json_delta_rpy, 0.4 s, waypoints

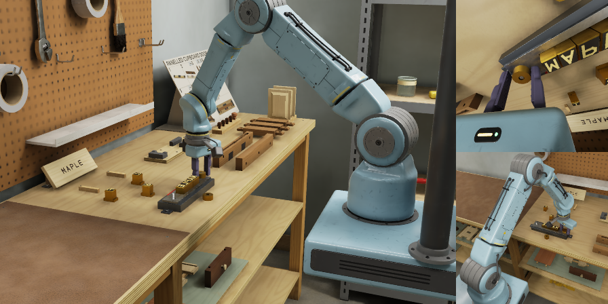R 565 -128 39, 1 1 -100, 33 94 1, 35. Base. Camera -49 1279 551, 33 -90 -28, -94 -35 1

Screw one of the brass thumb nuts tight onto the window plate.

{"arm": {"position": {"x": -14.5, "y": -1.2, "z": 0.0}, "rotation": {"roll": -0.1, "pitch": -0.2, "yaw": 53.3}}, "base": {"forward": 0.0, "left": -0.2, "turn_left": 0.0}}
